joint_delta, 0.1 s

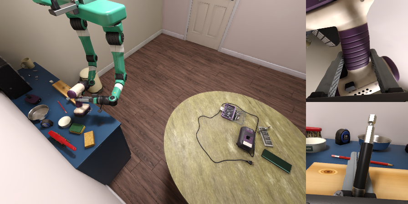R joints -32 -3 63 -128 -44 -43, 413 -97 89, 100 -2 0, -2 -100 0, 1. L joints 29 6 87 -84 83 56, 404 147 251, 57 -81 11, 61 51 60, 51. Torso joints 306. Base. Camera 612 966 1017, -50 -37 -78, -58 81 -2

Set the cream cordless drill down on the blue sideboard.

R500503497499499501505 L531499478494499568490 B500500500
